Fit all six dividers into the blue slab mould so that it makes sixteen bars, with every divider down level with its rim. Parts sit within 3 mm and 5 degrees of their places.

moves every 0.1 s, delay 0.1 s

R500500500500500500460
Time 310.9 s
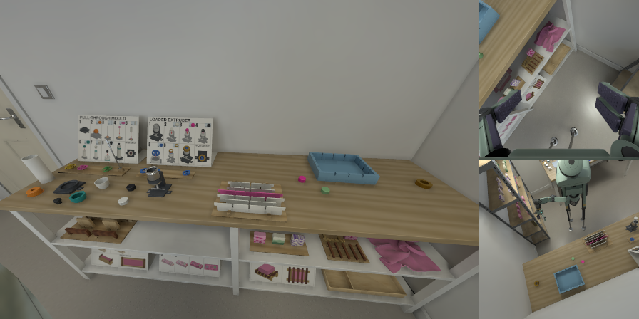C532 R637593244527584547552528420120e563597174

R496500506500498500460
R490500515500495499460
R482501527500491498460
R474501538501488498466
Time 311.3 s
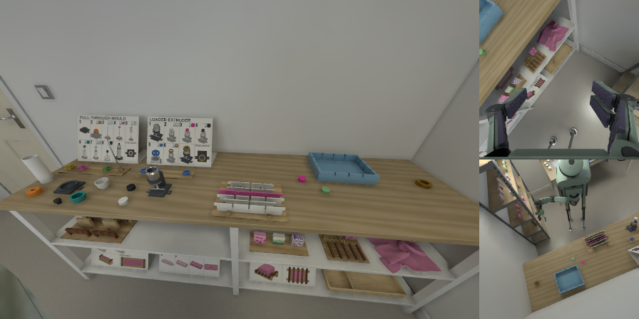C532 R633593250524584549558528424097e564598175

R470501544501486498500
R468501546500485498500
R467502546500485498500
R467502544501485498500
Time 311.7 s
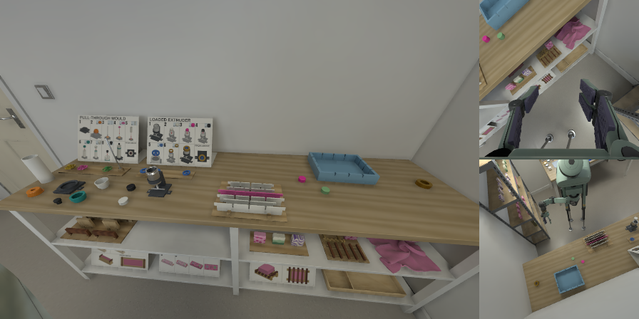C532 R619593270516583553574525438072e569600180

R465501543501485498500
R463501543501484498500
R461501542501484498500
R462502540501484498500
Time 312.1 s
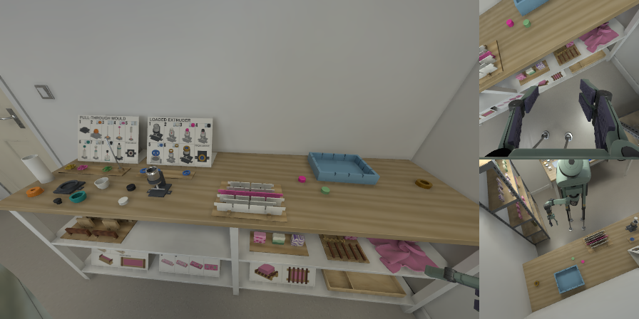C532 R603594288507582557587523457072e576600187

R460502539501484498500
R459502537501484498500
R458502535501484498500
R457502534501484498500
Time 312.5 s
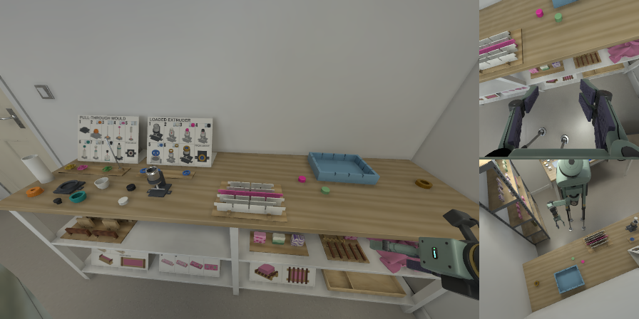C532 R586595304496582558596520479072e583599197

R454502534501483498500
R453502531501483498460
R452502530501483497460
R452502528501483497460
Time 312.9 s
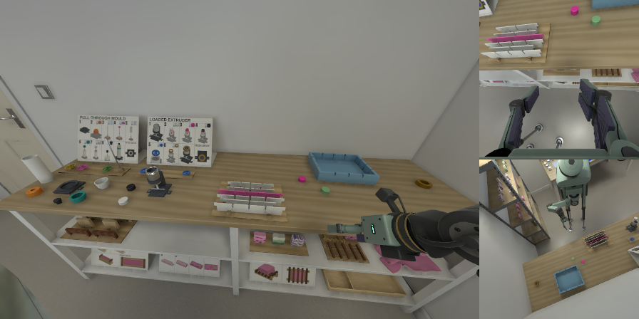C532 R568596317486582556599517500068e589597207

R451502526501484498465
R450503524501484498500e512495542
R450503522501484498500
R448502521501483498500
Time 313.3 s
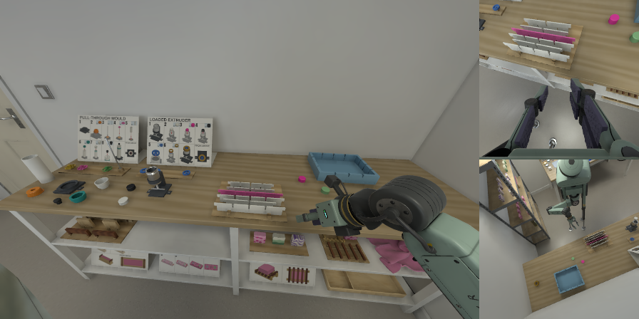C532 R547597328476582552596512524035e595593224

R447502519500483498500
R447503517501484498500
R447503515501484498500
R446503513501484498500
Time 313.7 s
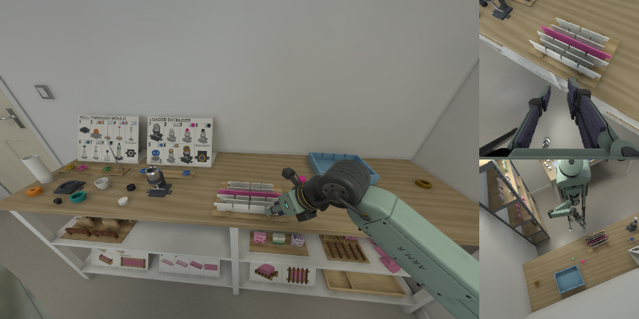C532 R521598336466583545586509550030e598586250

R445503512501484498500
R444503510501484498500
R446503508501485498500
R444503507501485498500
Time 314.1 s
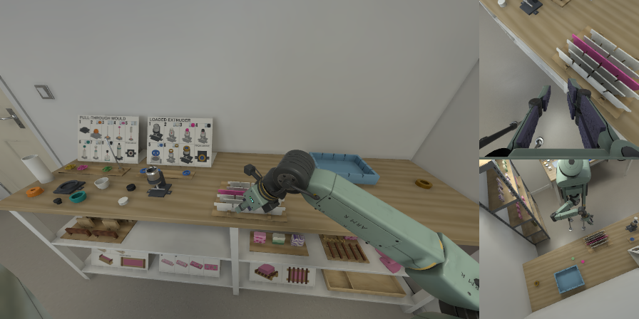C532 R497600341460584536572505569030e593580273

R446502505501485498500e477489551
R444502503501485498500e472491552
R445503502501486498500
R445504500501486498500
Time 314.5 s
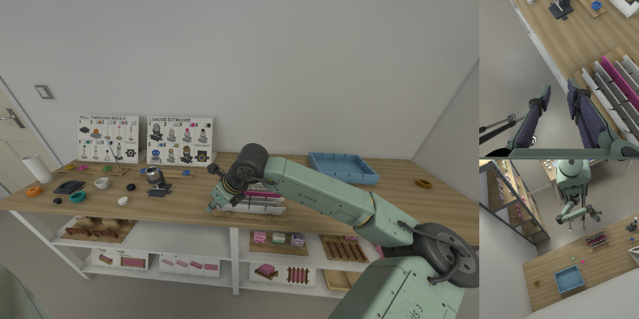C532 R476600342456585528558502581030e585575290

R446503500501486498500
R449502500500487499500
R459502500500489499500
R472502500501492499500
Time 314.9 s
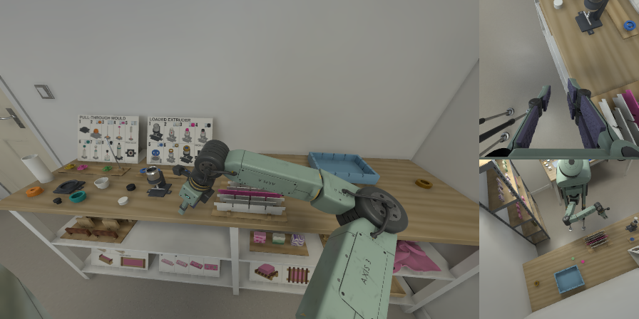C532 R454602342454587519540501591030e569571309

R485500500501496500500
hold
hold
hold
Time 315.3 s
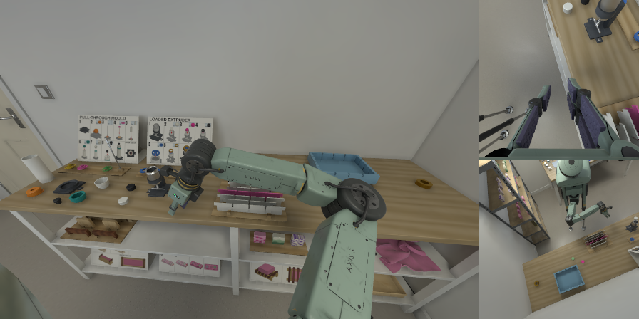C532 R448602342454587518535500594030e562569314

hold
hold
B503497501
B509493504
B515487507
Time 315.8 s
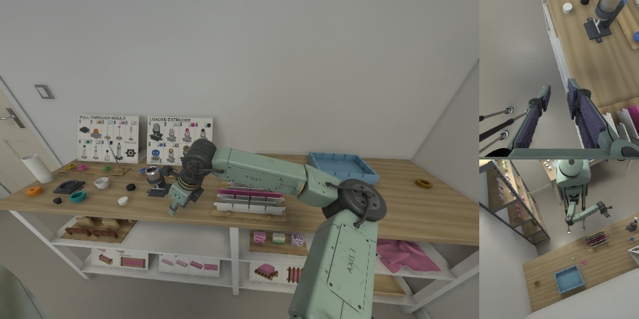C532 R448602342454587518536500593030e563570314

R501501501 B520482509
B525478511
B530474513
B535470516
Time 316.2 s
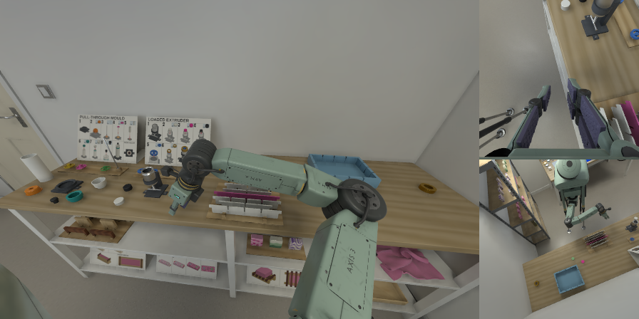C532 R448602342454587518536500593030e565570316

B539467517
B543463519
B544462519
B547460521
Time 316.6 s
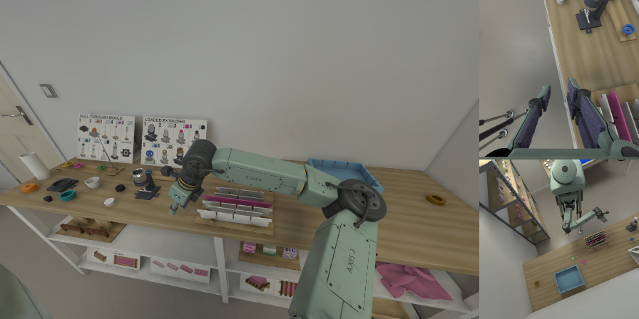C532 R448602342454587518536500593030e565570316

B549459522
B549458522
B550457522
B549458521
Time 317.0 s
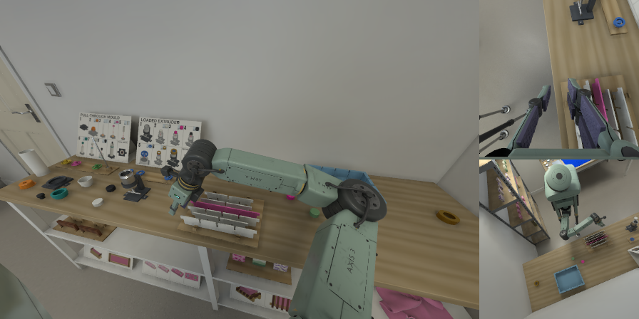C532 R448602342454587518536500593030e563570314

B549458522
B546461521
B544463519
B540466517
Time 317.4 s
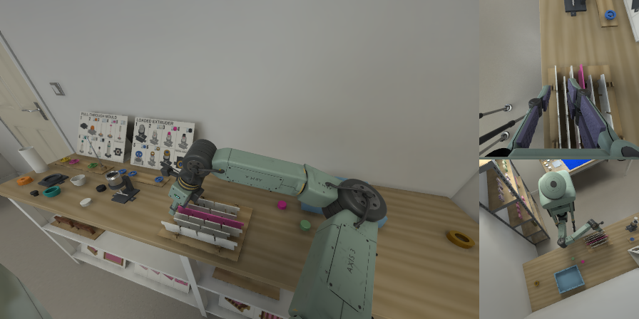C532 R448602342454587518536500593030e563570314

R499500500 B537468516
B532472515
B527477512
B522481510
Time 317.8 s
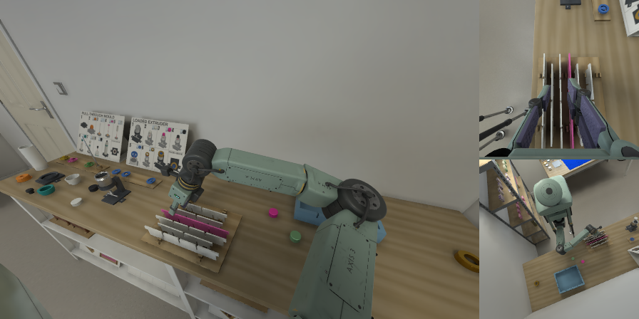C532 R448602342453587518536500593030e562570314

B517485507
B511490505
hold
hold
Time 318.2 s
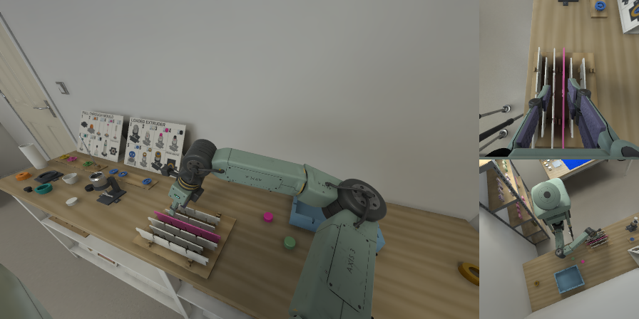C532 R448602342453587518536500593030e562570314

hold
hold
hold
R500500500500500500483
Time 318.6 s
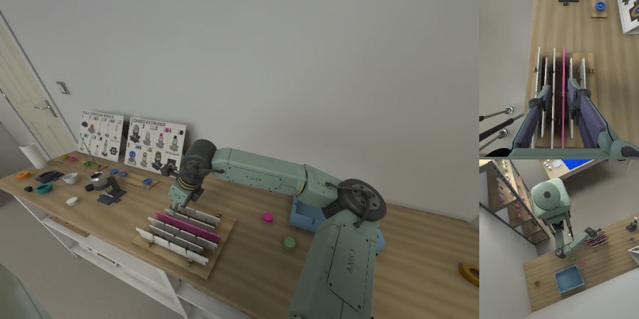C532 R448602342454587518536500593030e563570314

hold
hold
hold
hold
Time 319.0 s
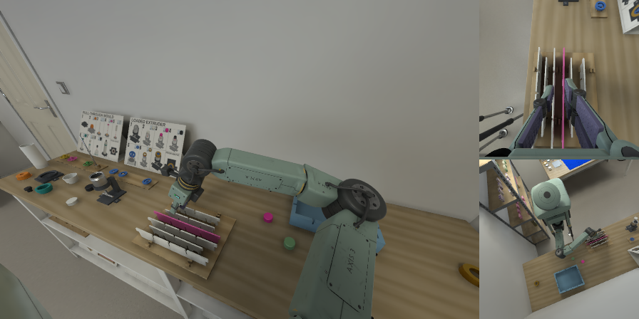C532 R448602342454587518536500593013e563570314

hold
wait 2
R499509497
R498519494
R496528492500501499500
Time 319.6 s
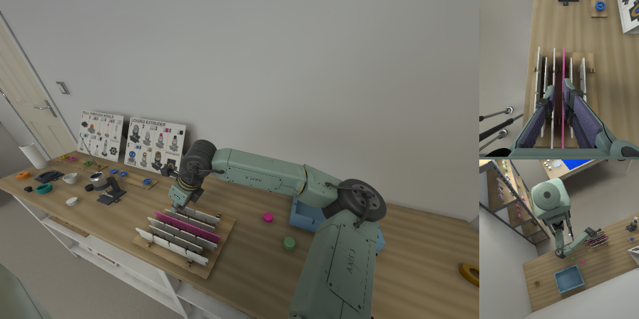C532 R448603342454587518536500593013e563570314

R496532491
R497529493
R499522496499500500500
R500518498
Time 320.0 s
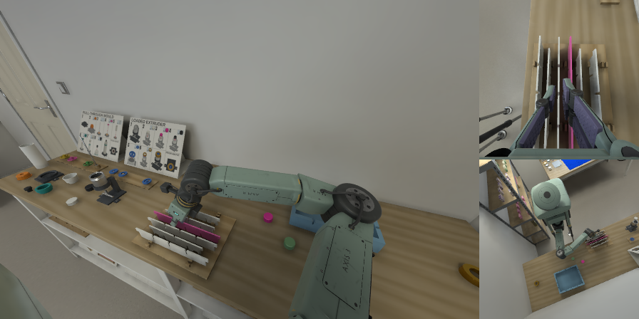C532 R446617338455587518536500593013e563575315

R499518499
R500521500
R500521500
R500518500
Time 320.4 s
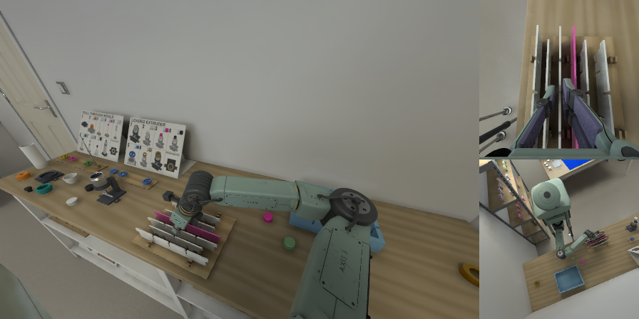C532 R446625338455587517536500593013e563580315

R500513500
R500507500
hold
hold
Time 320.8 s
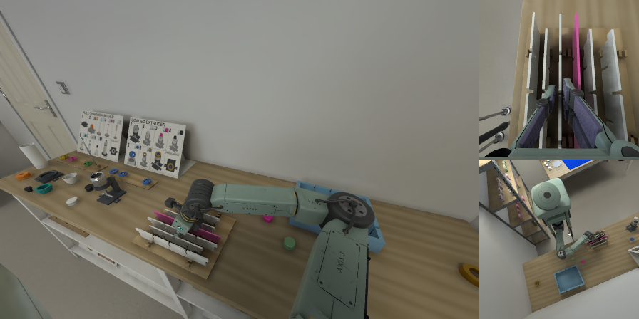C532 R446630338455587517536501593013e563581315

R500500500500500500487
hold
hold
hold
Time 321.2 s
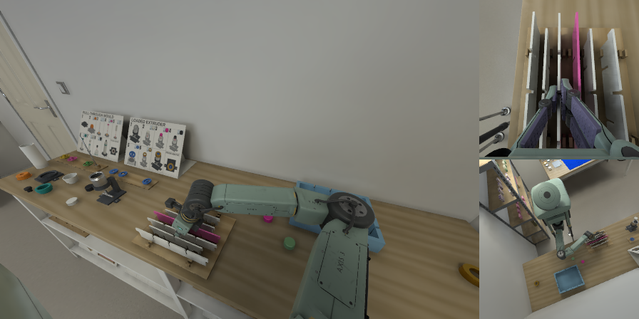C532 R446630338455587517536501593004e563581315

hold
hold
hold
hold
R500489501
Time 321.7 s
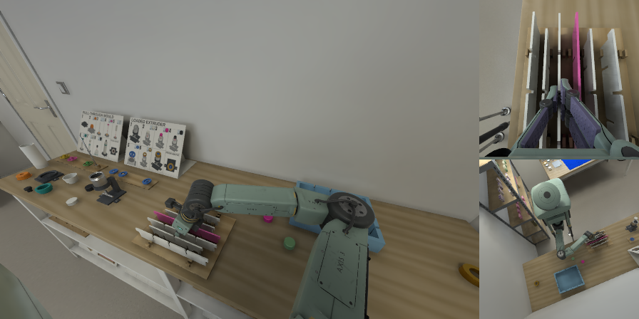C532 R446630338455587517536501593004e563581315

R500477501
R501463500
R505455501
R521460505
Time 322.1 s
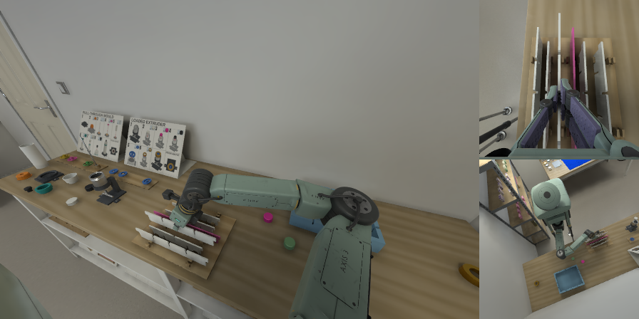C532 R446618338455587517536500593004e563577315

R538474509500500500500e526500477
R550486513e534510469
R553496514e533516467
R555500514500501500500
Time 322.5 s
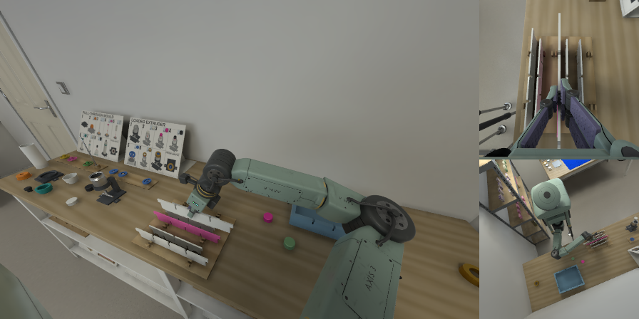C532 R463608342454587518536500593004e572575306

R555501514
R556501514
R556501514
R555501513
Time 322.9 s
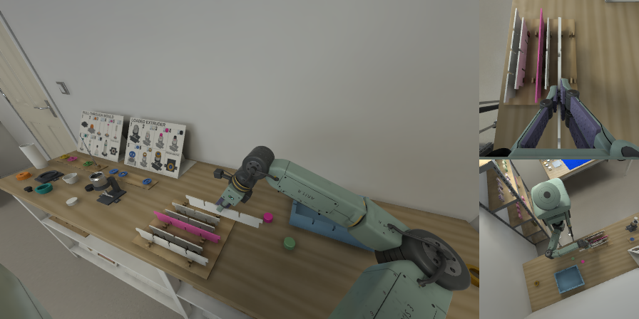C532 R490608349454587518537500593000e587583287

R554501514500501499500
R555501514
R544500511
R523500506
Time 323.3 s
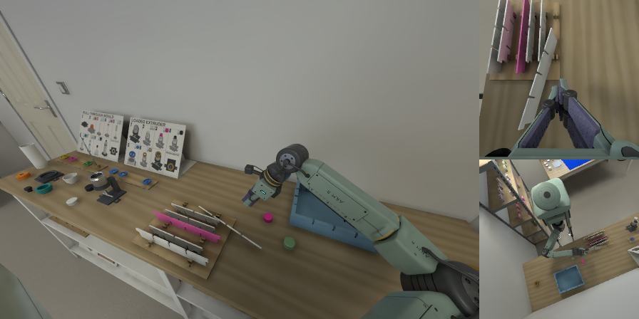C532 R510609354454587519538500593000e591587278

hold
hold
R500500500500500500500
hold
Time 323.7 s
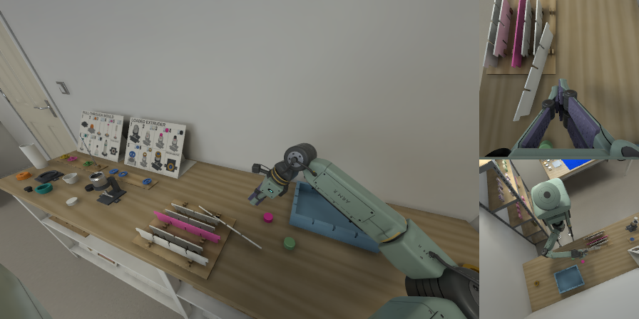C532 R513609355455587518538500593000e592587276

hold
hold
hold
R493500495502502498531
R486500488504505496500
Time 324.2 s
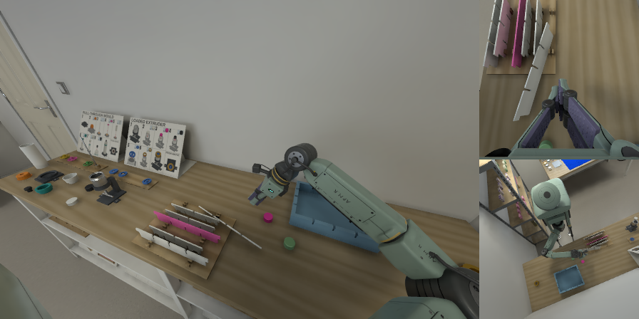C532 R512609354456587520539499592000e592587276

R477500481506508493500
R471501477508510491500
R469501475509511491500
R471501477508510492500
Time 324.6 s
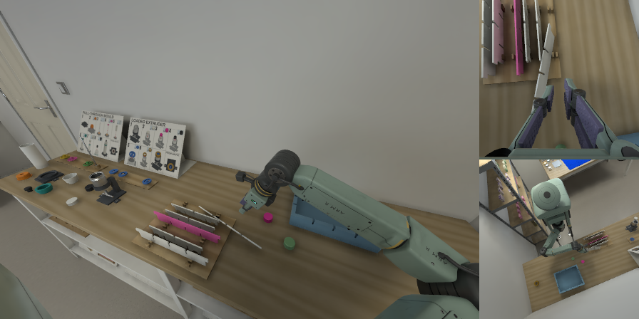C532 R501609345470589535550484585027e592577275

R476501481506508494500
R482503486505507495500
R488507492503504497500
R493511498501502498500
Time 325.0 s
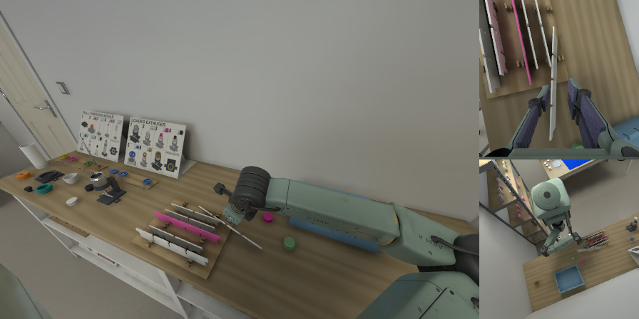C532 R493610339481588544556473578031e589568281

R496514502
R497515504
R498514504
R499513503
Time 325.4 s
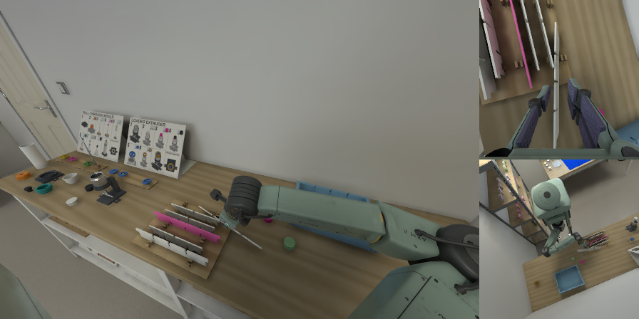C532 R491617340482588544557472577031e587569284

R499508502
R500504501
hold
hold
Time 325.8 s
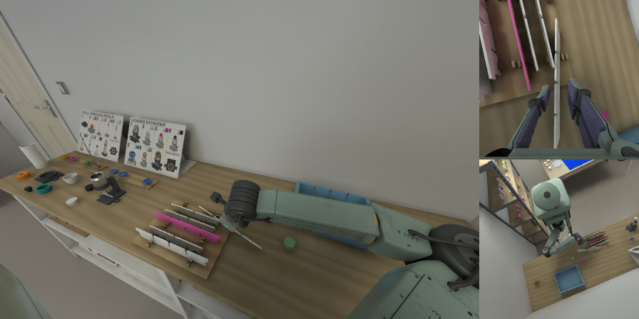C532 R491619341482588544557472577031e587570284

hold
R498506504
R497512507
R497515508
R497514507
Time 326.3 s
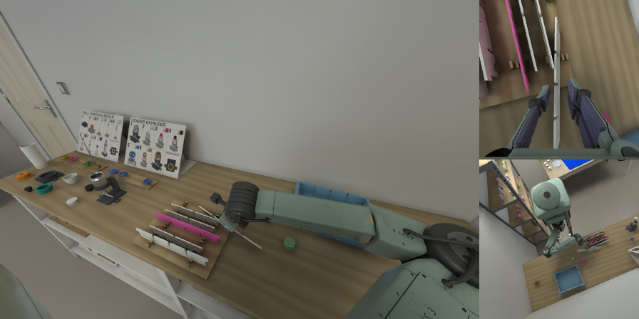C532 R490622342482588544557472578031e586572286

R497513506
R498512506
R498511505
R498509505
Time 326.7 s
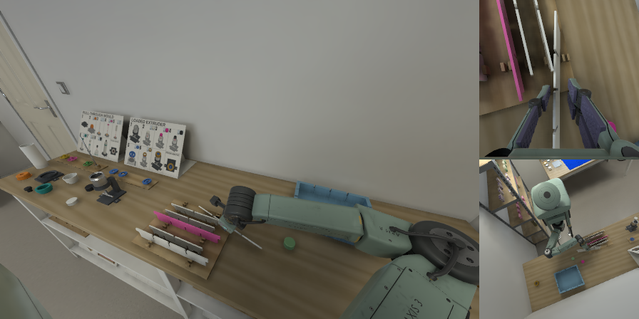C532 R489627345482588544557472578031e586574288

R499505503
hold
hold
R500500500500500500469
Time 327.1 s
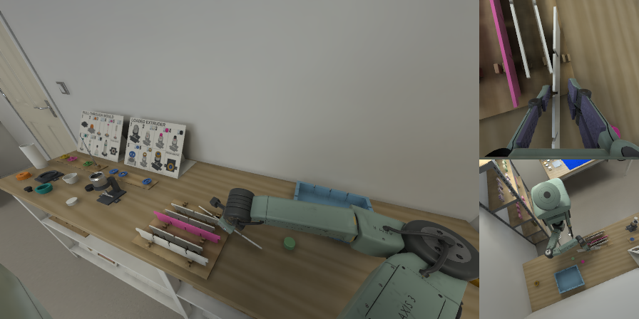C532 R489630346482588544557472577031e585575290

hold
hold
hold
hold
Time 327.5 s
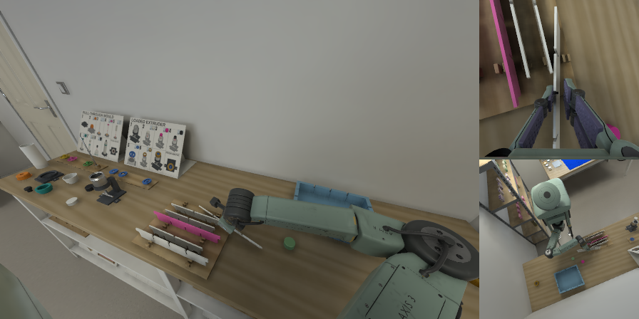C532 R489630346482588544557472578008e585575290

hold
hold
hold
hold
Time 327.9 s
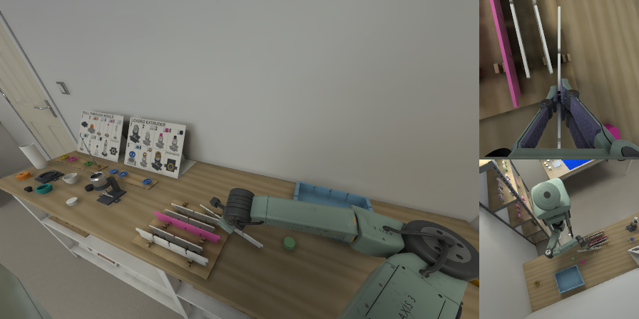C532 R489630346482588544557472578004e585575289

hold
R500490500
R501481500
R509478502500499501500
R518478505499499501500e511498481
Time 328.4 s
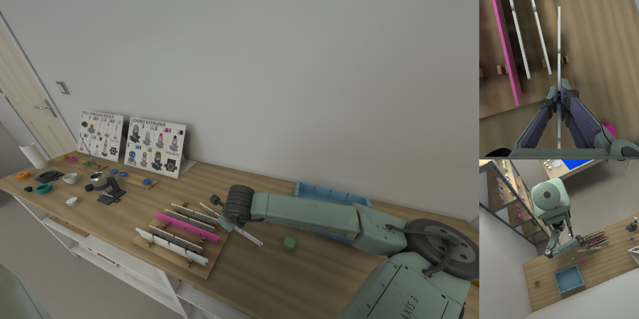C532 R489625346482588544557472578004e586573287

R532478509498498502500e514503471
R542478512497498502500e516505466
R547478514497497502500
R548479514498497502500
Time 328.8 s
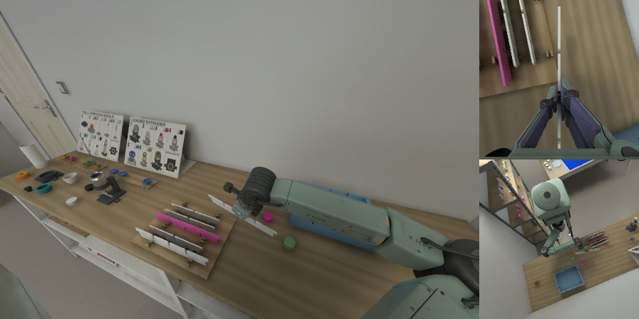C532 R504615350478589541555477580004e592574274

R549483514498497501500
R551486514497498501500
R550490514497498502500
R552492514497497502500
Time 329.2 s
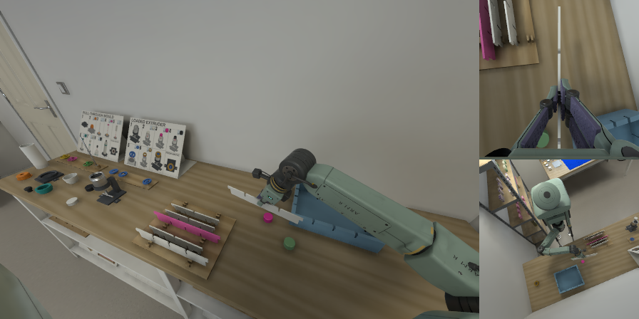C532 R525608356474590536552481583003e595577265

R553493514497497501500
R552494514496497501500
R551497514496497501500
R552499515497497501500
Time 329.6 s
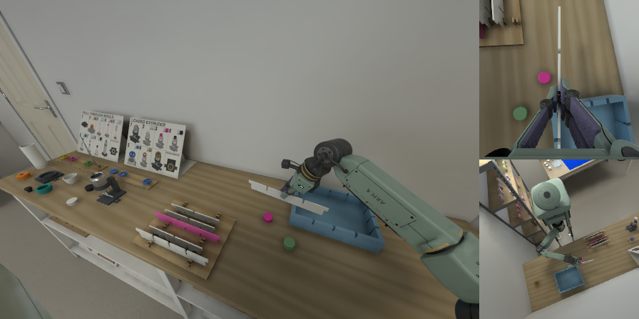C532 R545606361470590531549487586003e596579263

R552500515497498501500
R553500515497498501500
R553500515497497501500
R553500515497497501500
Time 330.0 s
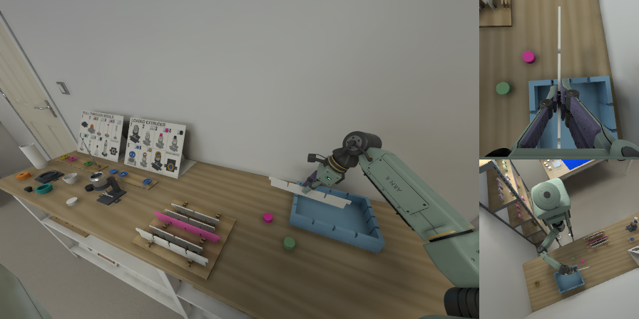C532 R568605368466591525545493589003e595579267

R551500514497498500500
R548500513497498500500
R541501512497498500500
R534504511498498499500
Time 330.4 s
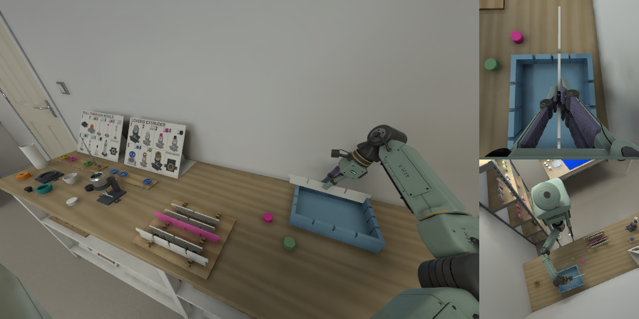C532 R589605373462591519541498591003e591576278

R522510507
R511514504499500499500
R504517502
R501517501
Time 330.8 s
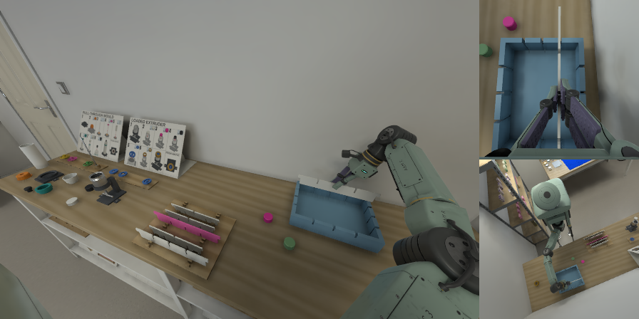C532 R600609376462591516540500592003e587574286

R501511500
R500504500
hold
hold
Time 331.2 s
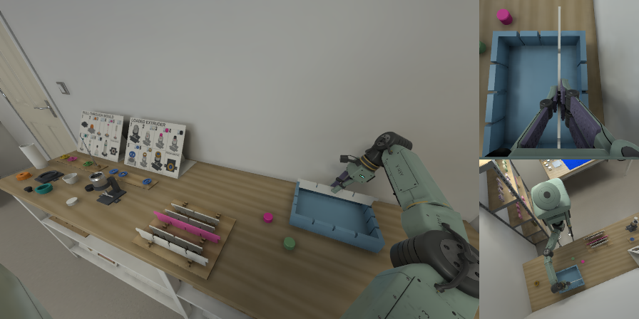C532 R600614376462591516540500592003e587577286

hold
R501502501
R502504502500499499500
R501506502
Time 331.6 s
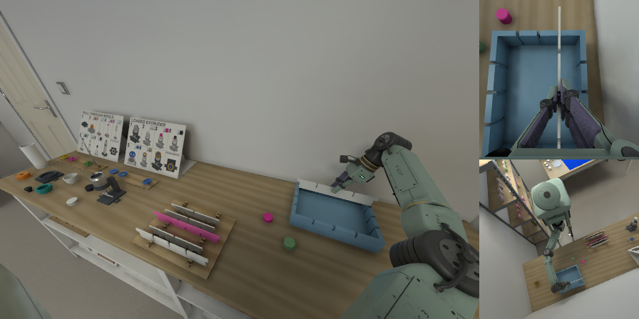C532 R601615377462591516539500592003e587577287

R500507501
R500508500
R501510500
R500515500
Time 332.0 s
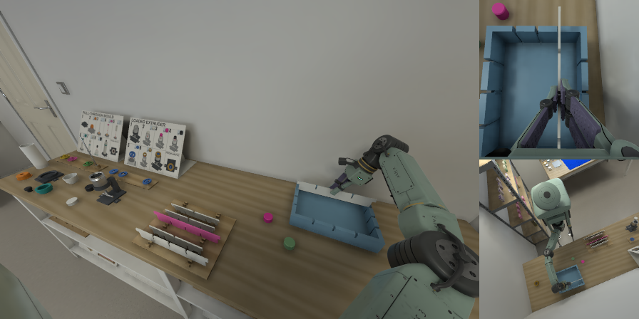C532 R601618377463591516539500592003e587578287

R500518500
R500519500
R500516500
R500513500
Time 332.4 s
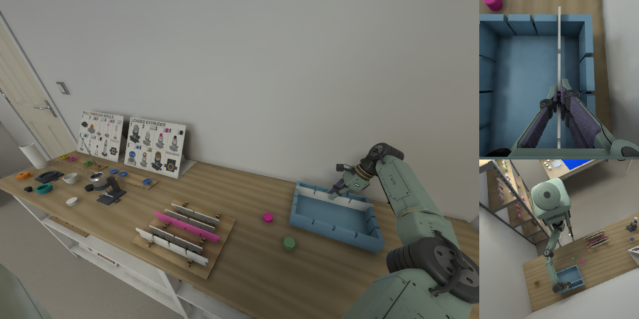C532 R601626377463591516539500592003e588583286

R500509500
R500505500
R500502500
hold
hold
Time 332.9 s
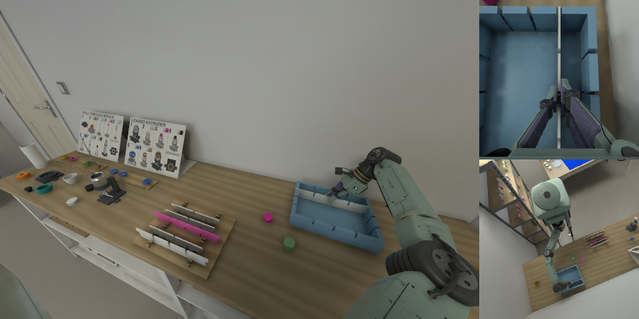C532 R601628377463591516539500592003e588584285

R500502500500500500510
R500502500500500500508
hold
hold
hold
